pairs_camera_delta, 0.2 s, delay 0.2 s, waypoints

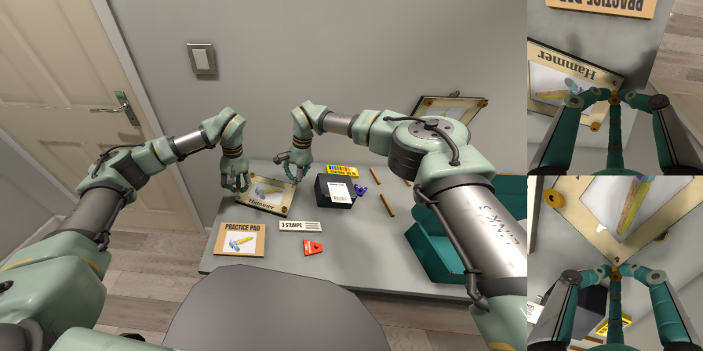R 122 10 663, 0 74 67, 5 -67 74, 14, tips 0 -14 146, 13 7 146, -13 8 146. L -92 43 627, 0 74 68, -85 36 -39, 14, tips 0 14 146, 14 -7 146, -13 -7 145. Base. Camera 523, 0 -74 -67

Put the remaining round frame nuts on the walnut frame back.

R: position x=+1 y=+0 z=-1 grip=-13 thumb thumb_x=+1 thumb_y=+8 thumb_z=-4 index index_x=-12 index_y=-6 index_z=-7 middle middle_x=+10 middle_y=-5 middle_z=-5 | L: position x=+2 y=+0 z=-1 rotation rx=+0.0 ry=+0.5 rz=+0.5 grip=-14 thumb thumb_x=+1 thumb_y=-7 thumb_z=-3 index index_x=-10 index_y=+5 index_z=-6 middle middle_x=+10 middle_y=+5 middle_z=-5 | base forward=+1 left=+0 turn_left=+0.1
